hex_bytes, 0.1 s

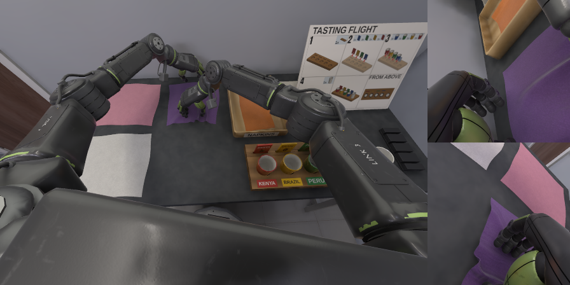R -80 522 432, 5 100 7, -100 4 3, 49, tips 15 15 124, 21 80 125, 4 79 125, -13 80 122, -28 82 109. L -95 495 614, 2 94 33, -99 7 -15, 44, tips 15 -18 124, 21 -76 125, 4 -76 125, -12 -77 122, -28 -79 109. Base. Head 10 60. Camera 538, 0 87 50, 100 0 0

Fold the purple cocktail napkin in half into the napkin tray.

7FD7ED7FF8008008007B98008008008008008008008008008008008008008008008008008008008008008B7800800800800800800800800800800800800800800800800800800800800
